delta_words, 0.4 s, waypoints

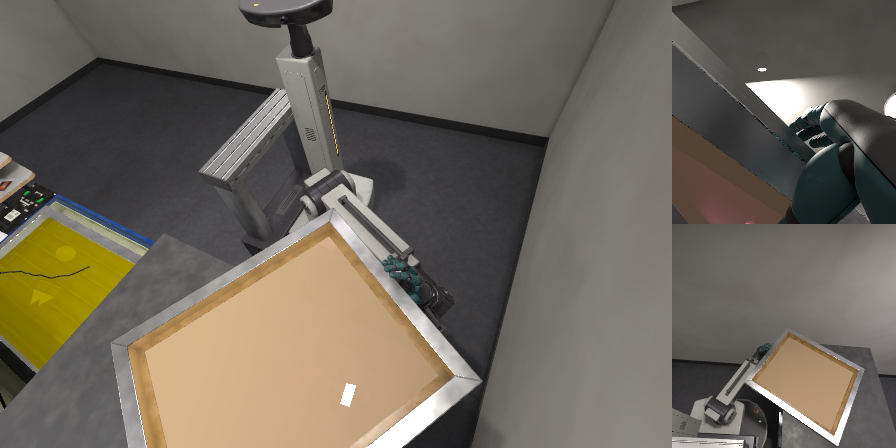R 1 666 279, -88 -38 -30, 29 -91 31, 93, tips 15 -17 118, 21 110 115, 4 112 119, -13 112 116, -28 108 94. Camera 1871, -13 81 58, 99 16 0

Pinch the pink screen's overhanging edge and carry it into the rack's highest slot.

R left 3 up 4 tipnear 2 cw 2 tipleft 1t500498499i500502499m500502499r500502498l500502499
